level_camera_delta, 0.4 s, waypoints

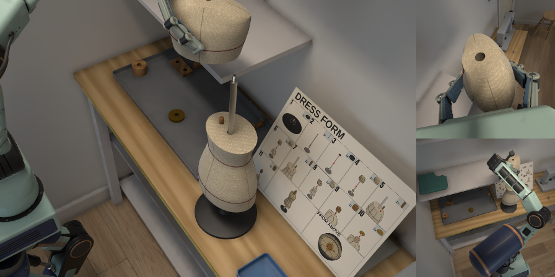R 6 603 816, 67 69 -27, -37 -1 -93, 112. Base. Camera 1168, 1 75 66, 100 -1 0

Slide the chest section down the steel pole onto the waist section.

R552509451500514498490 B500500500
